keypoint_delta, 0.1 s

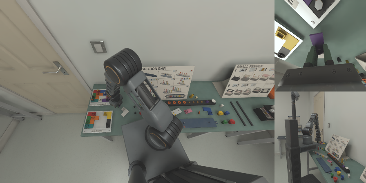R -157 723 343, 1 100 0, 52 0 85, 21. Base. Camera 785, 0 84 54, 100 0 0

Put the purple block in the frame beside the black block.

R456500454513500514483500482 B500500500
